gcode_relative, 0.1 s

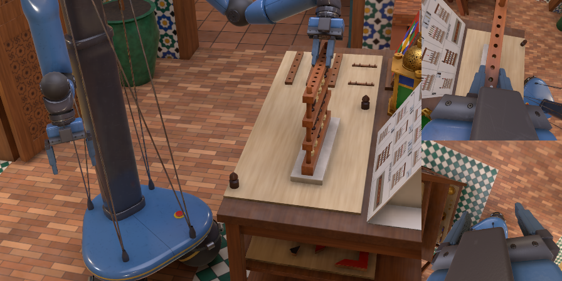R 417 -358 968, 27 -11 -96, -39 -92 0, 94. L 712 300 1131, 36 -56 -74, -84 -54 0, 28. Base. Camera 1723 -819 1890, -68 48 -55, 62 78 -8

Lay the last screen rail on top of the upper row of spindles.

T2 G91 G1 X-0.4 Y0.7 Z-0.9 A-0.4 B0.3 C0.0 S39.7
